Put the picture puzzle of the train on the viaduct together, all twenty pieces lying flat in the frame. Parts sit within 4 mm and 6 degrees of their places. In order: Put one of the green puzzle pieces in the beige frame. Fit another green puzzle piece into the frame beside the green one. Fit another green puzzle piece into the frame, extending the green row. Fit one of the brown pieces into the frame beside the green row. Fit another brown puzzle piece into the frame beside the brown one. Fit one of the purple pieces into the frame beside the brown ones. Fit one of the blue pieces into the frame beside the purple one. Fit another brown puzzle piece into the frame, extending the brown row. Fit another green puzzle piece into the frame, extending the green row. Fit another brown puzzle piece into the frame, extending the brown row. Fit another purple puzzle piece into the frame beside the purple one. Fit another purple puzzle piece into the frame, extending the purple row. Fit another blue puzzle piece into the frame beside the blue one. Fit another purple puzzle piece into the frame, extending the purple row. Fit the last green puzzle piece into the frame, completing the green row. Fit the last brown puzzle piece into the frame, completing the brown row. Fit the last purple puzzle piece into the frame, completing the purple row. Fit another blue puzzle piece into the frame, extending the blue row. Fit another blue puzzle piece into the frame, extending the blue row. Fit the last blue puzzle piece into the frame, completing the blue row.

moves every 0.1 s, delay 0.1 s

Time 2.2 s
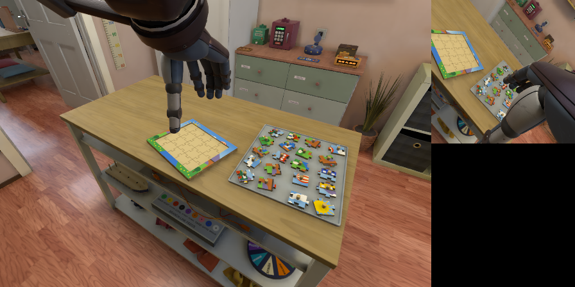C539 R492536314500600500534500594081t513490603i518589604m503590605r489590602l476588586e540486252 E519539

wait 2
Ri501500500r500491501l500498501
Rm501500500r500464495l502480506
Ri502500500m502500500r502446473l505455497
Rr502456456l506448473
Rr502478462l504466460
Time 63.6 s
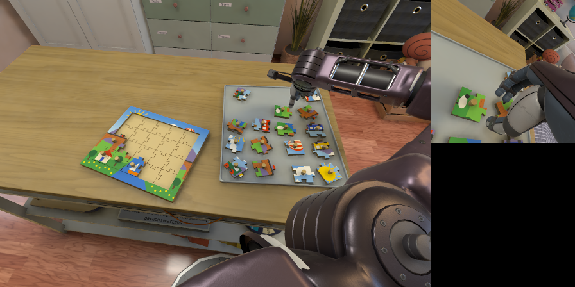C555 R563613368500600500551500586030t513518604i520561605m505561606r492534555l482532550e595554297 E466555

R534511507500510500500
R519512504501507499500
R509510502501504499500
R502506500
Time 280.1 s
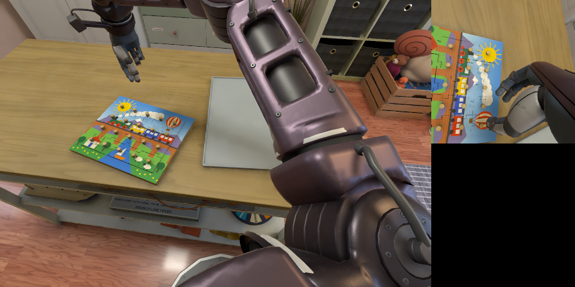C555 R449585361527588460453548574030t512518604i520561605m505561606r492534556l482533550e507529327 E466555

hold
hold
hold
hold
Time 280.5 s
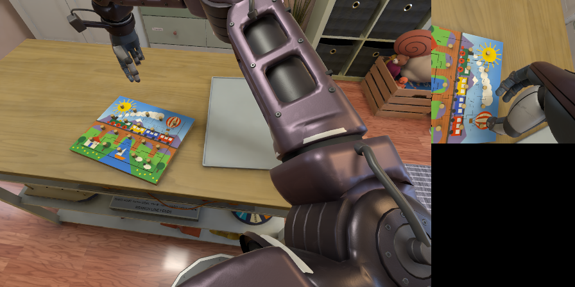C555 R449585361527588460453548574030t512518604i520561605m505561606r492534556l482533550e507529327 E466555

done
